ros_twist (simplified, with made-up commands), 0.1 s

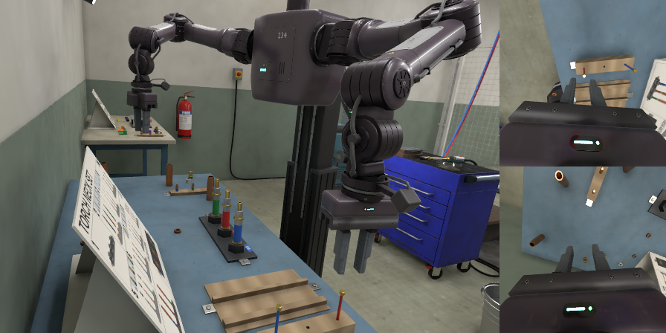R 448 -284 247, 0 0 -100, -19 98 0, 36. L 421 547 157, 0 0 -100, 90 -43 0, 26. Base. Camera 863 810 434, -61 -75 -25, -78 62 8

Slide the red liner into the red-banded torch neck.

right_twist: {linear: {x: 0.000, y: 0.000, z: 0.000}, angular: {x: 0.00, y: 0.00, z: 0.00}}
right_gripper: {position: 0.036}
left_twist: {linear: {x: 0.011, y: -0.025, z: -0.090}, angular: {x: 0.00, y: 0.00, z: 0.00}}
left_gripper: {position: 0.026}
cmd_vel: {linear: {x: 0.000, y: 0.000}, angular: {z: 0.00}}
